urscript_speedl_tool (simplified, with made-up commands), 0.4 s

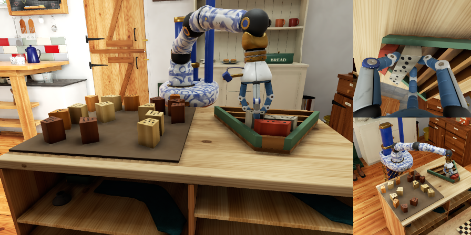R 237 194 651, 8 99 -8, 30 5 95, 33, tips 0 -36 147, 16 11 147, -14 12 147. Base. Camera 285, -1 30 95, 100 2 0

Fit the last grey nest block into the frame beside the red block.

speedl(in_tool([0.004, 0.001, 0.023, 0.00, 0.00, 0.00]), a=5)
rq_move(221)
set_thumb([0.000, 0.000, 0.000])
set_index([0.000, 0.000, 0.000])
set_middle([0.000, 0.000, 0.000])
set_base([0.000, 0.000, 0.000])
